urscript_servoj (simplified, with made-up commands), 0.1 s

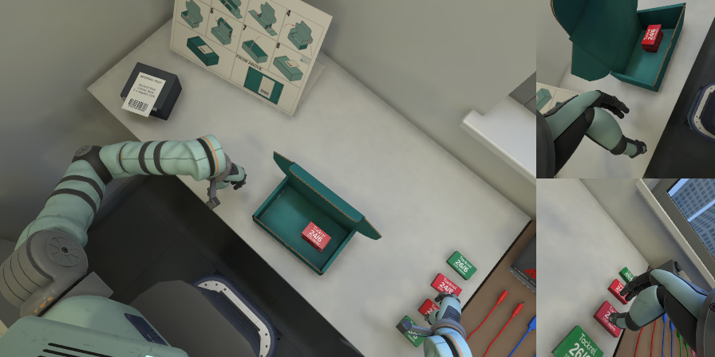R joints 20 41 -5 104 60 -90 43, 515 -339 79, 0 -1 -100, 100 4 0, 32, tips 13 17 104, 18 62 105, 4 62 105. L joints 34 43 -24 125 106 -140 88, 380 198 127, -40 14 -91, -85 31 42, 54, tips 13 -6 105, 18 -73 106, 3 -73 105. Torso joints 255. Base. Camera 262 -49 1058, 21 19 -96, 69 -73 1
right: servoj([0.3574, 0.7142, -0.0788, 1.8207, 1.0476, -1.5631, 0.7487])
right: rq_move(153)
right: set_thumb([0.013, 0.017, 0.104])
right: set_index([0.018, 0.062, 0.105])
right: set_middle([0.004, 0.062, 0.105])
left: servoj([0.5886, 0.7532, -0.4164, 2.1856, 1.8536, -2.4457, 1.5429])
left: rq_move(84)
left: set_thumb([0.013, -0.006, 0.105])
left: set_index([0.018, -0.073, 0.106])
left: set_middle([0.003, -0.073, 0.105])
set_torso([0.255])
set_base([0.000, 0.000, 0.0000])

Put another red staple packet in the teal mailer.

right: servoj([0.3479, 0.7108, -0.0760, 1.7916, 1.0262, -1.5264, 0.7268])
right: rq_move(86)
right: set_thumb([0.013, 0.007, 0.104])
right: set_index([0.018, 0.072, 0.105])
right: set_middle([0.004, 0.071, 0.105])
left: rq_move(83)
left: set_index([0.018, -0.072, 0.106])
left: set_middle([0.003, -0.072, 0.105])
